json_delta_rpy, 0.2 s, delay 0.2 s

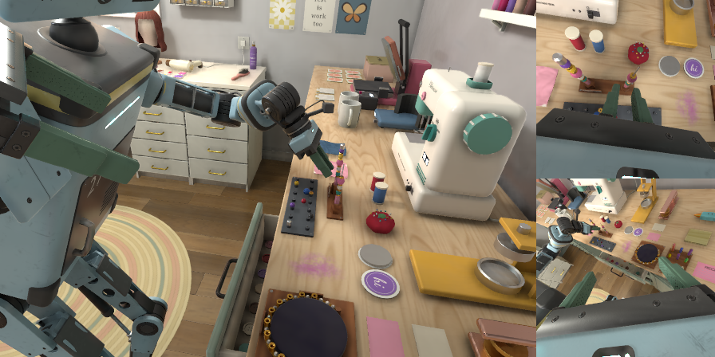R 268 -319 410, 62 48 -62, 49 -86 -17, 110. L 582 147 127, 61 -16 -77, -29 -96 -3, 22. Base. Camera 406 -601 529, 3 86 -50, 100 -1 4

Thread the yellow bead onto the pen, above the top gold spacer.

{"left": {"position": {"x": -18.9, "y": 33.2, "z": -19.3}, "rotation": {"roll": -0.4, "pitch": -0.1, "yaw": 2.2}}}
